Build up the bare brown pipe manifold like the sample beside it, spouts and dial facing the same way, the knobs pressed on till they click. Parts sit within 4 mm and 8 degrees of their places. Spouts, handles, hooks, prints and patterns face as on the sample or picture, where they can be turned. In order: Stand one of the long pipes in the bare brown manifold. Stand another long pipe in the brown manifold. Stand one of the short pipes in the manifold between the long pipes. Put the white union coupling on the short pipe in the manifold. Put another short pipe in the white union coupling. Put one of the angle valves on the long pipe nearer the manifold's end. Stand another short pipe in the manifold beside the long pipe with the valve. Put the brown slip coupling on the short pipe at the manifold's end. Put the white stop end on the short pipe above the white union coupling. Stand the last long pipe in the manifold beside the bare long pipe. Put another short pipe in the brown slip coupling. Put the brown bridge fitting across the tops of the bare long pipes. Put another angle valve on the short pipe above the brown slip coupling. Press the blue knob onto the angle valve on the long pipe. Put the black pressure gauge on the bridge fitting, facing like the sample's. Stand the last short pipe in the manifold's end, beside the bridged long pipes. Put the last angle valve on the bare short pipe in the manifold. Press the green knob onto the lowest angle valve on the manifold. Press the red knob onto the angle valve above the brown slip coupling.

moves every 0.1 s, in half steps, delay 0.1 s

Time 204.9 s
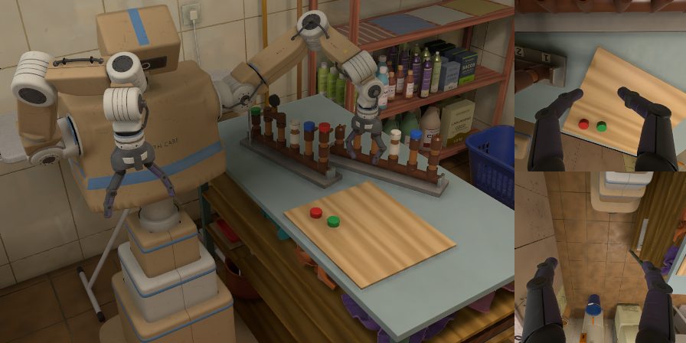C532 R429675508500600500587500549126t500426646i500574647e379611531 L573722621501600502587500450052t500535646i500466647e537633658

L447530416496464499500
L439530419496464499500
L436528423498466500500
L434528422498466502500
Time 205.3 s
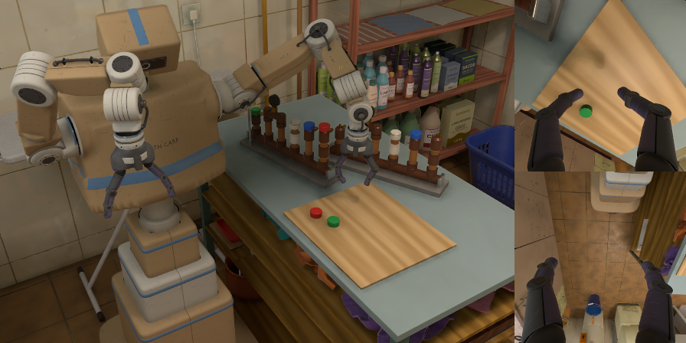C532 R429675508500600500587500549126t500426646i500574647e379611531 L562729602501600501597499477052t500535646i500466647e541635647

L435532426498466502500
L442534437498470500500e507518434
L459534458498480500500
L477532479498490502500
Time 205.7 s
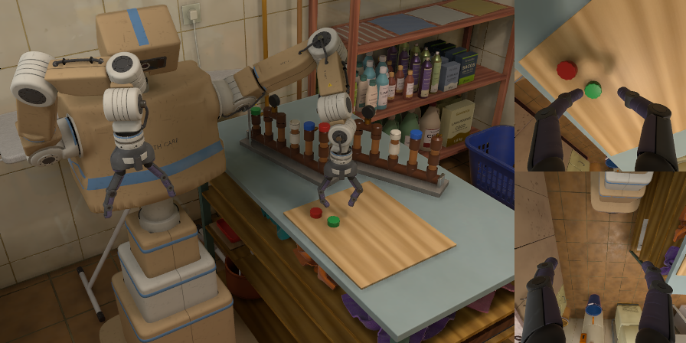C532 R429675508500600500587500549126t500426646i500574647e379611531 L549737585501600501600499502052t500535646i500466647e543637631

L489518492
hold
L498498502498500500500
hold
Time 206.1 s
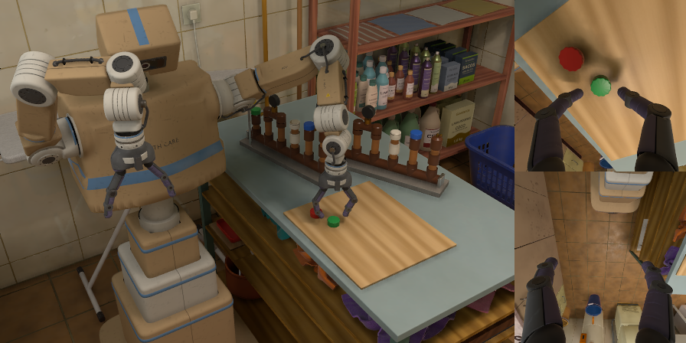C532 R429675508500600500587500549126t500426646i500574647e379611531 L546742582500600500600500506052t500535646i500466647e544640627

hold
L500508502t500496501i500505500
L500522502
L500524502500502500500t500495500i500505500
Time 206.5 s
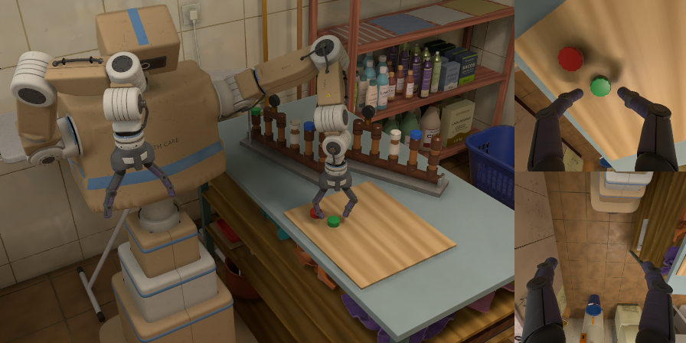C532 R429675508500600500587500549126t500426646i500574647e379611531 L546743582500600500600500506051t500534646i500467647e544640627

L500516502t500494500i500505500
L498506502t500494500i500505500
L496500501t500495500i500505500
Lt500494500i500505500
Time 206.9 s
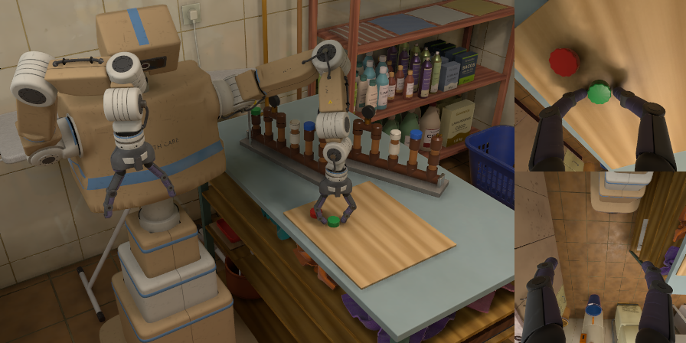C532 R429675508500600500587500549126t500426646i500574647e379611531 L547748582500600500600500506037t500527646i500473647e545643626

Lt500497500i500505500
Lt500492497i500512496
Lt500484493i500525490
Lt500477490i500534484
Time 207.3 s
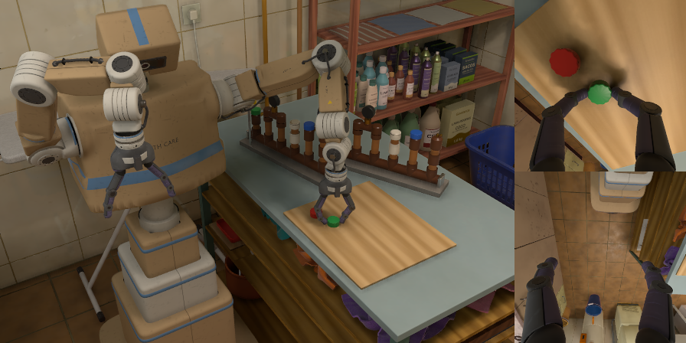C532 R429675508500600500587500549126t500426646i500574647e379611531 L547748582500600500600500506032t500524646i500475647e545643626

Li500532486
hold
Li500532486
L498496500
hold
L498492502t500474488i500538480
L497472504t500462478i500553463
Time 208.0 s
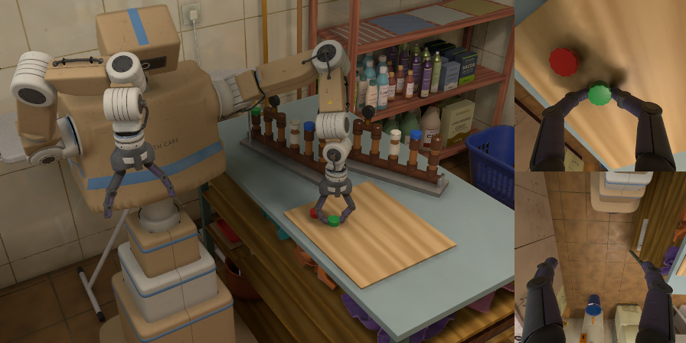C532 R429675508500600500587500549126t500426646i500574647e379611531 L547748582500600500600500506028t500522645i500477646e545643626

L499450508t500459474i500556457
L509428525t500459474i500556456
L520418547502498500500
L529426569502496500500
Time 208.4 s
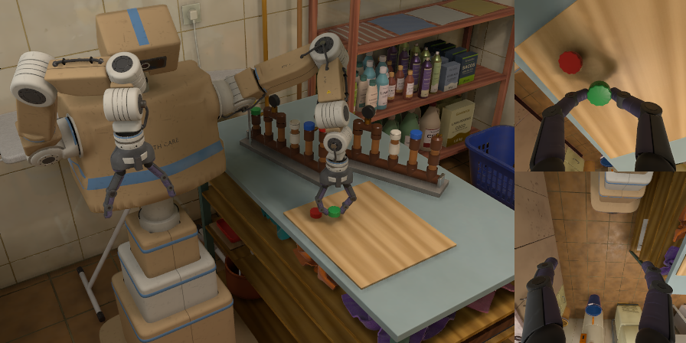C532 R429675508500600500587500549126t500426646i500574647e379611531 L548738585500600499600500505027t500521644i500477646e543638632

L535440582502496500500
L538448588502496500500
L536452590502496500500e474482569
L533452595502496500500e463466562
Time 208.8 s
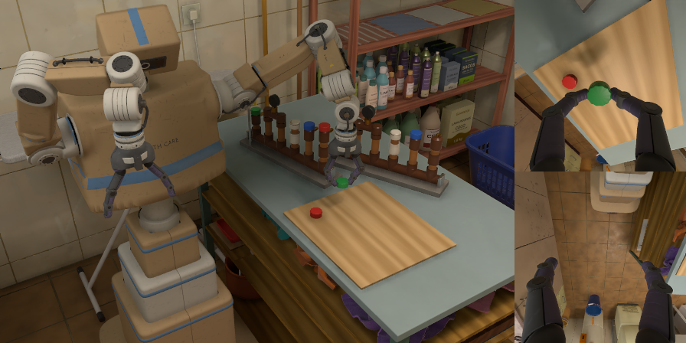C532 R429675508500600500587500549126t500426646i500574647e379611531 L555725601499600499600501508027t500521644i500477646e541636651

L531450597502496500500e456460555
L527450599502496500500e450456544
L521450600502496498500e446456537
L514450601502494498500e449464535
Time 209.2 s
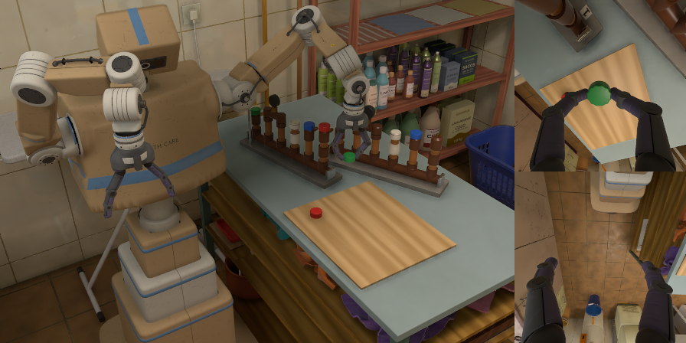C532 R429675508500600500587500549126t500426646i500574647e379611531 L562716619498600499599502511027t500521644i500477646e531628665

L508450602e453472534
L500452601504496501500e456478528
L496452600504496501500
L493452598502496500500
